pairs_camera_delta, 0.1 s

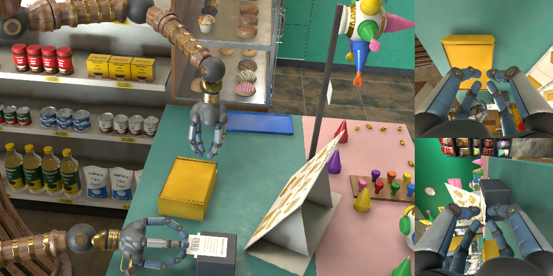R -74 307 1432, 98 10 16, -18 18 97, 30, tips 0 -25 179, 24 0 179, 0 25 179, -24 0 178. L -5 44 1678, -7 92 38, 83 -16 54, 24, tips 0 22 179, 21 0 179, 0 -22 179, -22 0 179. Base. Camera 1140, 3 -83 -56

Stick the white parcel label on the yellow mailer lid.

R: position x=+14 y=+3 z=+2 rotation rx=+0.0 ry=+0.1 rz=+0.0 grip=-1 thumb thumb_x=+0 thumb_y=+2 thumb_z=+0 index index_x=+0 index_y=+0 index_z=+0 middle middle_x=+0 middle_y=-1 middle_z=+0 ring ring_x=+1 ring_y=+0 ring_z=+0 | L: position x=+0 y=+0 z=+0 rotation rx=-0.1 ry=+0.0 rz=+0.0 grip=+1 thumb thumb_x=+0 thumb_y=+0 thumb_z=+0 index index_x=+0 index_y=+0 index_z=+0 middle middle_x=+0 middle_y=+1 middle_z=-1 ring ring_x=+0 ring_y=+0 ring_z=+0
